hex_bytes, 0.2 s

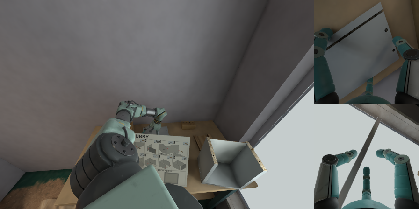R 479 654 -136, 66 75 -9, 7 5 100, 50, tips 0 -33 147, 29 17 147, -28 16 147. L -46 728 578, -31 95 -2, -95 -31 -6, 142, tips 0 73 148, 81 -34 141, -81 -33 141. Base. Head 57 36. Camera 1548, 0 59 81, 100 0 0

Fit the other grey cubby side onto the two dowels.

7FF803803800800800A618008008008008008008008008007FC80D7D08008008000A98007E18027AA7F78018537F8804800800800800800
